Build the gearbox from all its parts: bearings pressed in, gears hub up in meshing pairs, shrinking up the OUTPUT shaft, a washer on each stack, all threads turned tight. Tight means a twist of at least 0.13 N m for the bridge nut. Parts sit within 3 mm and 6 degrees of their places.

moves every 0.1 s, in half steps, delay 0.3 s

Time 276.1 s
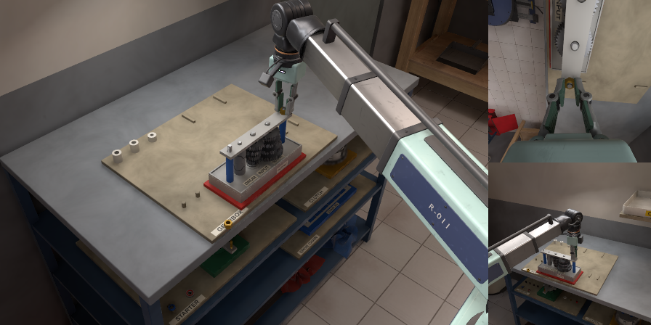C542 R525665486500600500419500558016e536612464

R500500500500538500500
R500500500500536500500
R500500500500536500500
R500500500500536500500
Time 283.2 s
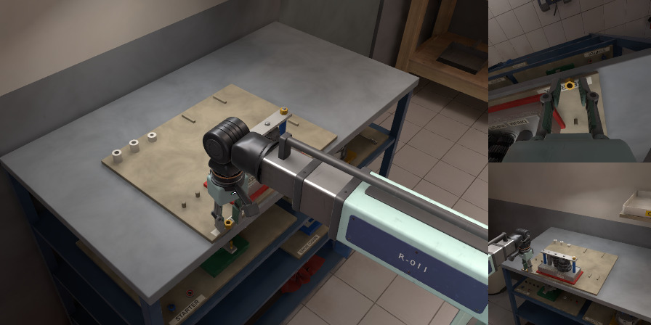C542 R491697423500600500416500446032e510640406

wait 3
R500490500
R500474500
R501446503
R502422505
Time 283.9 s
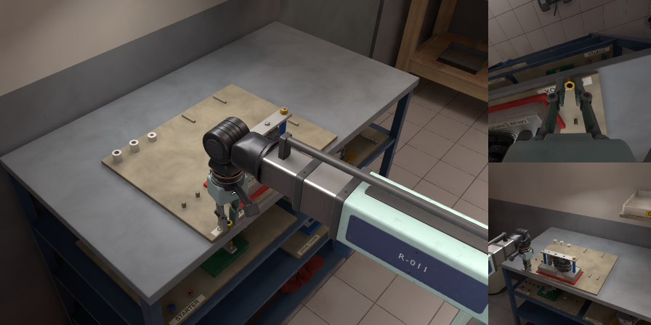C542 R491697423500600500416500446016e510640406

R500398516500494500500
R499390527500482500500
R499402531498450499500
R501424532498418499500
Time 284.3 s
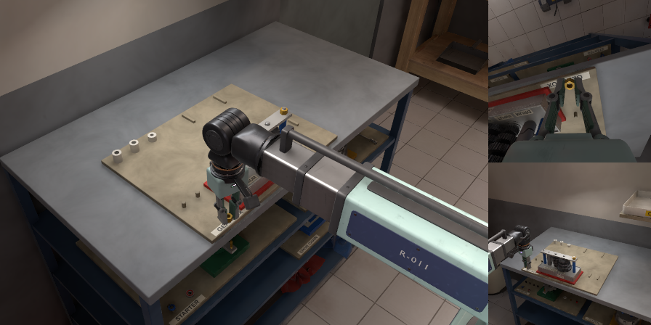C542 R491690423500600500416500446016e510635407

R500444530501394498500
R501456528500384500500
R499464527500380500500
R499468527500378500500
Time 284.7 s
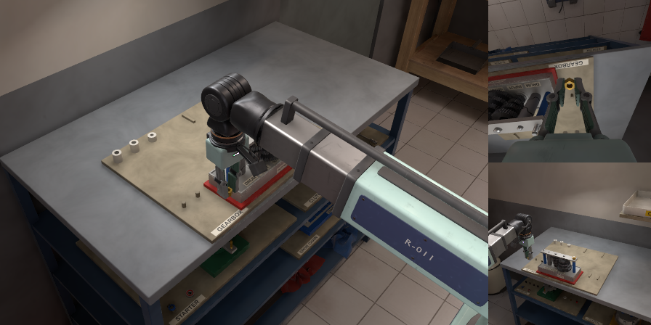C542 R491675427500600500430500429016e510621411

R499470527500378500500
R501472528500378500500
R501474528500378500500
R501474528501378498500
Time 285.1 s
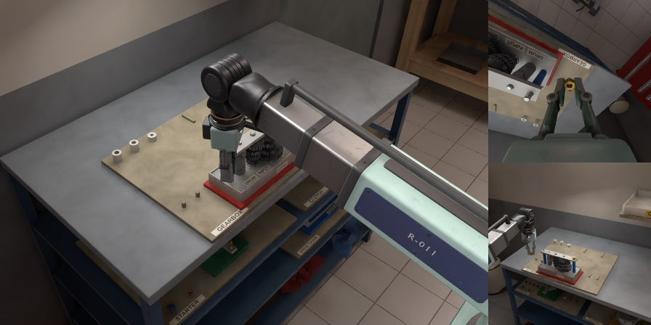C542 R491668432500600500487500401016e509616415

R501474528501378498500
R500474530500378500500
R501474532500378500500
R501474532500378500500
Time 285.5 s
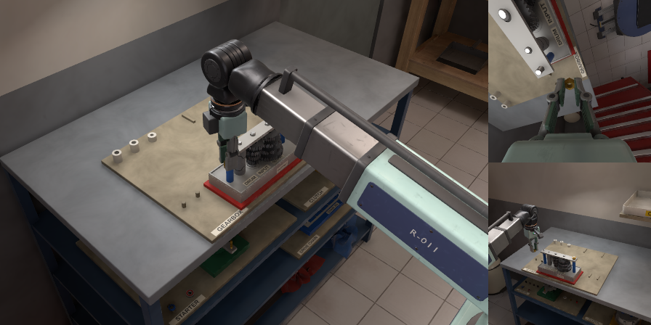C542 R491664436500600500552500415016e509612419

R500472534500380500500
R502470535500380500500
R501468537500388500500
R500472534500402500500
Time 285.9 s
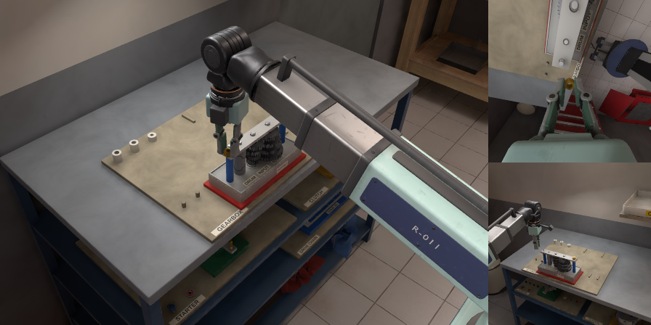C542 R491659441500600500594500466016e508608424

R501486528500430500500
R500502521500456500500
hold
hold
